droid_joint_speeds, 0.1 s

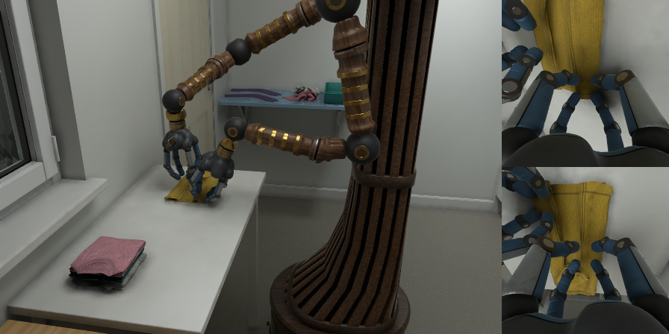R joints 5 62 -98 71 69 -76 116, 615 126 862, -8 0 -100, 70 -71 -6, 38, tips 0 -29 179, 29 0 179, 0 29 179, -29 0 179. L joints -5 -19 0 119 -1 -73 49, 520 215 828, 45 -1 -89, -64 -70 -32, 37, tips 0 28 179, 28 0 179, 0 -28 179, -28 0 179. Torso joints 509. Base. Camera 82 1592 1521, 17 -91 -38, -98 -18 -1

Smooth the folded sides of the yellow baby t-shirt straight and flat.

[0.49, 0.00, -0.20, 0.57, -0.18, -0.07, 0.16, 0.81, 0.000, 0.000, 0.000, 0.000, 0.000, 0.000, 0.000, 0.000, 0.000, 0.000, 0.000, 0.000, 0.00, 0.00, 0.01, 0.01, 0.01, -0.01, -0.01, 0.79, 0.000, 0.000, 0.000, 0.000, 0.000, 0.000, 0.000, 0.000, 0.000, 0.000, 0.000, 0.000, -0.003, 0.000, 0.000, 0.00]
